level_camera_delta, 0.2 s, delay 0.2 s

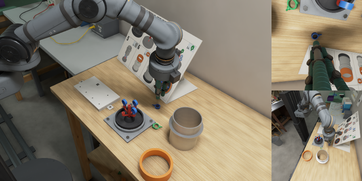R 98 632 701, 0 98 21, -100 2 -9, 13. Base. Camera 1575, 0 66 75, 100 -1 0

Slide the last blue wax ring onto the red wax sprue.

R513540508477448495500 B500500500
